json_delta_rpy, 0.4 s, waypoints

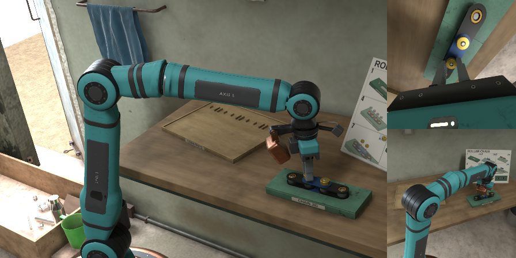R 479 -527 929, 0 0 -100, -60 -80 0, 24. Camera -495 -1451 1809, 49 74 -46, 78 -61 -14

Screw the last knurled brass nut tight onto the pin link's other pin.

{"arm": {"position": {"x": -0.7, "y": 0.2, "z": -1.5}, "rotation": {"roll": 0.1, "pitch": 0.0, "yaw": 0.1}, "grip": 0.31}}
